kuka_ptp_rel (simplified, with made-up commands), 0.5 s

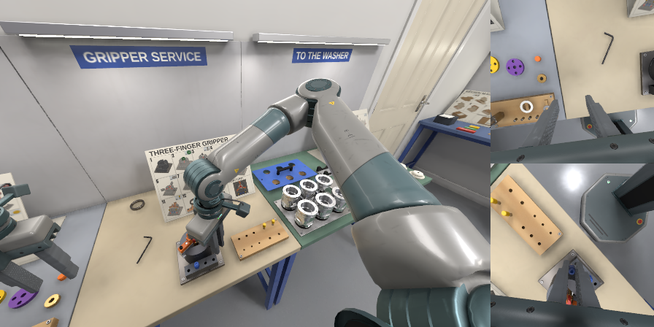R joints 109 24 -109 133 -85 71 66, 410 -69 108, 0 -1 -100, -63 77 -1, 13. L joints 104 61 -95 129 -81 91 -111, 460 296 161, 0 0 -100, 0 -100 0, 54. Torso joints 663. Base. Camera 136 -35 587, 75 -34 -57, -41 -91 0

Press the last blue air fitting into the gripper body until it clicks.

R: PTP_REL {A1 -4.12, A2 -4.21, A3 -2.01, A4 -2.23, A5 -5.13, A6 -1.05, A7 0.01}
R: GRIP(0.4)
L: PTP_REL {A1 0.01, A2 -0.02, A3 -0.01, A4 0.04, A5 -0.01, A6 -0.01, A7 0.05}
